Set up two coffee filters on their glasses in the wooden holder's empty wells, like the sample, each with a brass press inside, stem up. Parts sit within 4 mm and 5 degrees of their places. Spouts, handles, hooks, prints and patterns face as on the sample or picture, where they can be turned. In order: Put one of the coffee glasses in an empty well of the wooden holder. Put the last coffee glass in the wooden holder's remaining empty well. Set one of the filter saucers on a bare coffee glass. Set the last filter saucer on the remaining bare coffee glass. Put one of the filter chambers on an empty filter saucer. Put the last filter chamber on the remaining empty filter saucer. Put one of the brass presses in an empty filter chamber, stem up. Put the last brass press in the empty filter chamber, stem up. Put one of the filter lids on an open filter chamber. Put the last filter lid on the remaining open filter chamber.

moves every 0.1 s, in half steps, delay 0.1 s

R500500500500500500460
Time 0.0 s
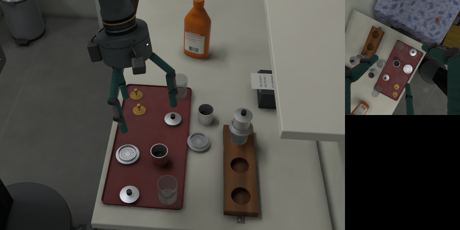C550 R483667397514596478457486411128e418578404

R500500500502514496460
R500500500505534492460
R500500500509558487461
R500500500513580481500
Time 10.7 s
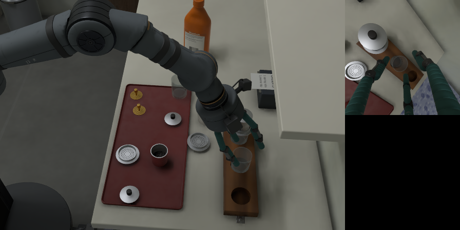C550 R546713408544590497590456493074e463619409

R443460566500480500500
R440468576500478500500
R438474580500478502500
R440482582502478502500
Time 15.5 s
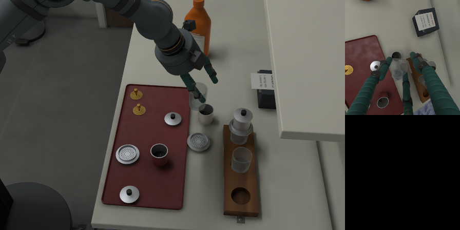C550 R522700446541590517584456532060e446599421

R541484405498522500500
R541486403500522498500
R541490405500522498500
R539496403498522500500
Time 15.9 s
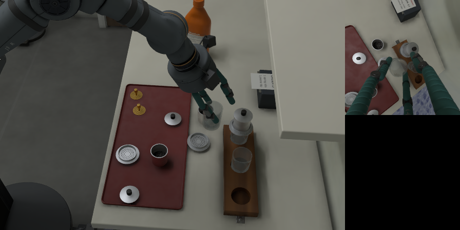C550 R531697425543590510588456518060e449600412

R539500405498522500500
R541504405498522498500
R539510403500522498500
R539518407500522500500
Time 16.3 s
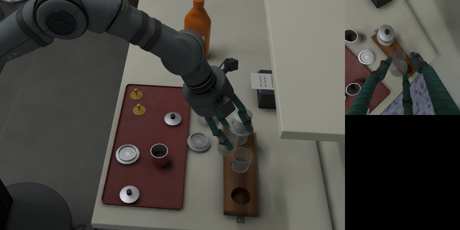C550 R539697404544590502590456503060e454605404

R536530412498522500500
R532540424498522498500
R524546444498520498500
R515546463498518498500
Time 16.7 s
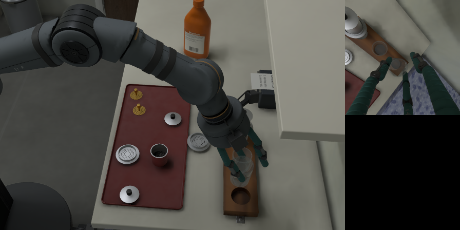C550 R547705385543590495589457488060e460615397

R509540485500512498500
R504528496500508500500
R500514500
hold
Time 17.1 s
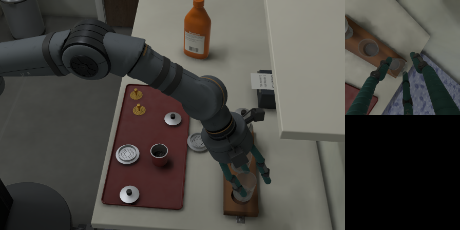C550 R548713382543590492588457481060e463623397

R498500500
hold
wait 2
R500502502
R498506502
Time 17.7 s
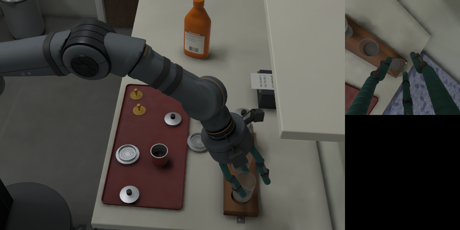C550 R548713382543590491588457481060e464623397

R498512502
R500514502
R500516502
R500516500
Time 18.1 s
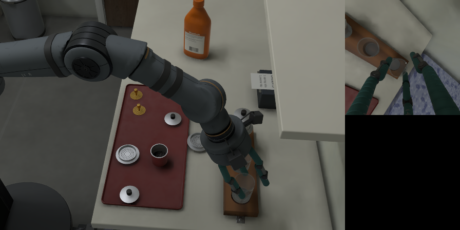C550 R548716382543590491588457481060e464624397

R500518500
R500516500
R500512500
R500508500
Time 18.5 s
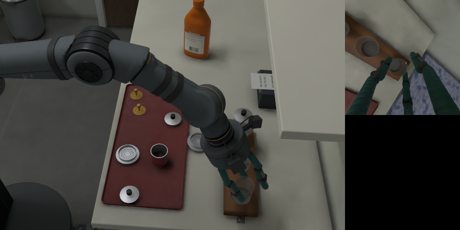C550 R548720382543590491588457481060e465627397

R500504500
hold
hold
hold
R500502500500500500515
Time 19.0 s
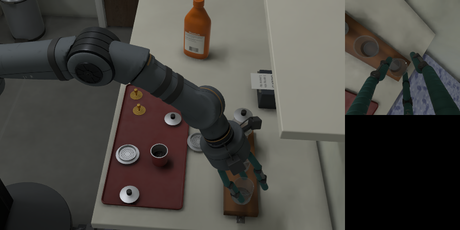C550 R548720382543590491588456481060e465627397

hold
hold
hold
hold
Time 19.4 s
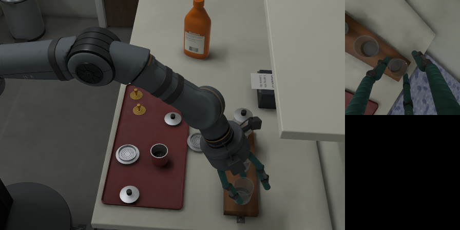C550 R548721382543590491588456481075e465628397

hold
R494486502
R486470505
R472462522500496500500e476450502
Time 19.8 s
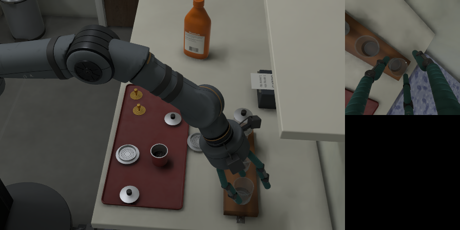C550 R547719383543590491588456481075e464626397

R459466541500490500505
R449480561500482500500
R444494578500478500500
R444506586500476502500
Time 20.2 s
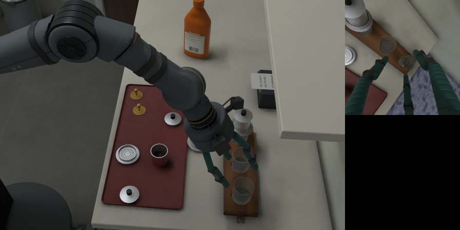C550 R538713393544589495589455490080e458614399

R446510586502474502500
R448516586502474502500
R450520585500474500500
R454524581500472500500
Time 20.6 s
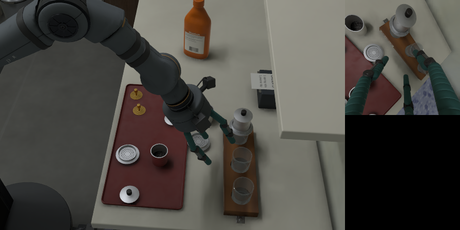C550 R526715412545589504589455507080e453607405

R461526573500474502500
R472526560502478502500
R483526547502482502500
R494522530502486500500
